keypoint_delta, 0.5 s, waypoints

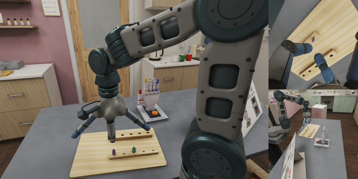R -76 345 383, 0 100 0, -15 0 99, 12, tips 0 -16 158, 124 0 138, 0 16 157, -124 0 138. Base. Camera 1322, 0 41 91, 100 0 0

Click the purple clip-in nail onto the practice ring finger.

R501564499498500505500500496t500500500i500500500m500499500r500500500 B500500500
